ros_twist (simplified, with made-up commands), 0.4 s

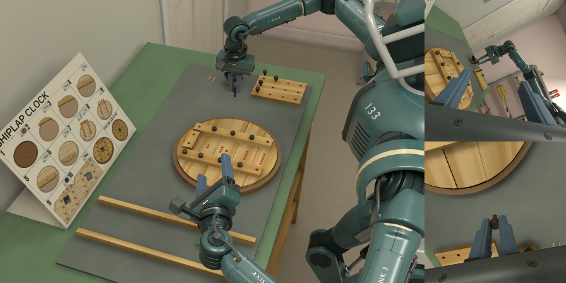R 492 -324 116, 0 0 -100, 100 -9 0, 12. L 435 182 268, 26 -97 0, -62 -16 77, 73. Base. Camera 244 915 1054, 19 -71 -68, -97 -24 -1

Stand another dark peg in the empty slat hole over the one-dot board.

right_twist: {linear: {x: 0.136, y: 0.212, z: 0.000}, angular: {x: 0.00, y: 0.00, z: 0.00}}
right_gripper: {position: 0.000}
left_twist: {linear: {x: 0.000, y: 0.000, z: 0.000}, angular: {x: 0.00, y: 0.00, z: 0.00}}
left_gripper: {position: 0.073}
cmd_vel: {linear: {x: 0.000, y: 0.000}, angular: {z: 0.000}}
